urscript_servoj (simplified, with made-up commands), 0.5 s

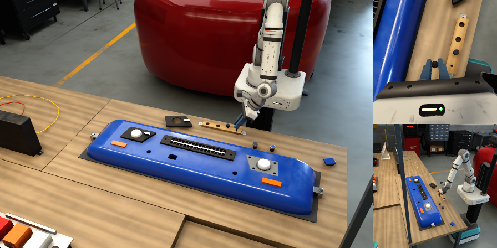R joints -12 24 135 -64 34 -38, 451 -31 88, 16 -48 -86, -95 -32 0, 15. Torso joints 544. Base. Camera 1667 212 1060, -73 -30 -62, -36 93 -2
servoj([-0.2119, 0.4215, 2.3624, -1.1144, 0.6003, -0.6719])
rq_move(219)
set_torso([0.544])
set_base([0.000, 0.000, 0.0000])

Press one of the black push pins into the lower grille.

servoj([-0.1539, 0.4142, 2.1632, -1.1530, 0.4338, -1.2543])
rq_move(239)
set_base([0.000, 0.000, 0.0001])
